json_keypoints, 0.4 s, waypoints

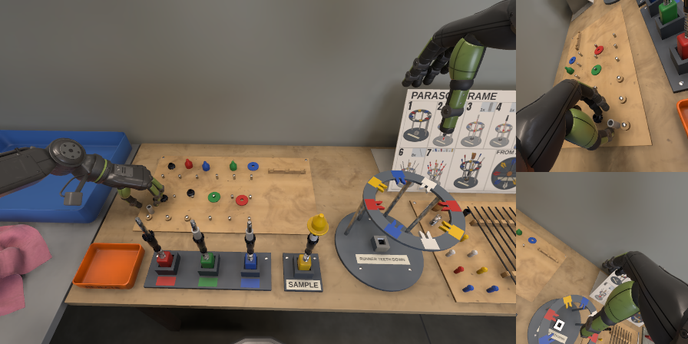R 423 -252 412, 0 0 -100, 100 0 0, 96, tips 15 -12 123, 21 106 124, 4 106 125, -13 107 122, -28 104 102. L 487 304 52, 0 -1 -100, -32 95 -1, 28, tips 15 -25 124, 24 -68 126, 7 -68 125, -10 -40 66, -22 -39 60. Base. Head 0 49. Camera 101 1 618, 66 0 -75, 0 -100 0
{"right": {"points": [423.3, -251.6, 532.1, 365.1, -251.5, 412.2, 481.1, -251.6, 411.9], "thumb": [14.9, -12.0, 123.1], "index": [21.1, 105.7, 124.2], "middle": [3.9, 106.3, 125.3], "ring": [-12.6, 106.7, 121.6], "little": [-28.2, 104.4, 102.2]}, "left": {"points": [487.2, 305.0, 171.8, 479.1, 326.7, 51.6, 494.4, 281.4, 52.0], "thumb": [14.8, -25.3, 124.5], "index": [23.9, -68.1, 125.7], "middle": [6.6, -68.3, 125.4], "ring": [-10.2, -40.3, 66.2], "little": [-21.7, -38.7, 59.6]}, "base": [0.0, 0.0, 0.000], "head": [-0.001, 0.850]}

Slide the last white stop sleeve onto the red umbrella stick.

{"right": {"points": [423.1, -251.8, 532.0, 364.8, -251.7, 412.1, 480.8, -251.8, 411.9]}, "left": {"points": [487.8, 307.5, 169.3, 480.1, 329.5, 49.1, 495.8, 283.9, 49.5], "thumb": [14.9, -24.8, 124.4], "middle": [6.6, -68.4, 125.4], "ring": [-10.3, -40.2, 65.5], "little": [-21.4, -38.7, 59.7]}}
